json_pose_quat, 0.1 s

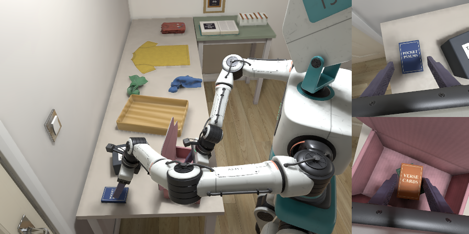R 448 86 37, 37 18 -91, 44 -90 0, 66. L 664 273 84, 38 14 -91, 35 -94 0, 84. Base. Camera 178 733 988, 32 -68 -66, -92 -40 -3
{"right": {"position": [0.448, 0.086, 0.037], "rotation": [0.048, -0.952, -0.221, -0.205], "gripper": 0.066}, "left": {"position": [0.664, 0.273, 0.084], "rotation": [0.038, -0.962, -0.175, -0.206], "gripper": 0.084}, "base": [0.000, 0.000, 0.000]}

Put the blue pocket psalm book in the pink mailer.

{"right": {"position": [0.448, 0.086, 0.049]}, "left": {"position": [0.668, 0.274, 0.075]}}
